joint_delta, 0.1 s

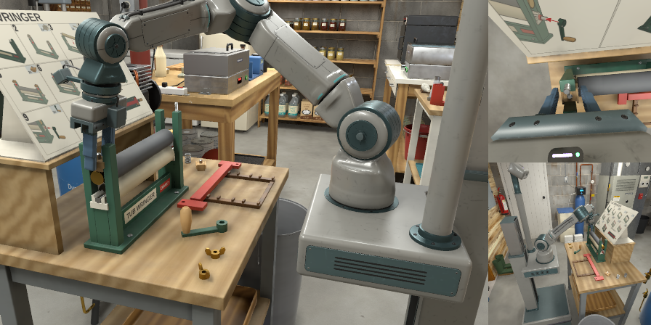R joints -164 -51 -105 92 -59 74 68, 561 257 195, 15 0 -99, 1 -100 0, 43. Torso joints 466. Base. Camera 92 895 461, 25 -91 -34, -96 -27 2

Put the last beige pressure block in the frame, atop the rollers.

R500503503496503504497500 B500500500
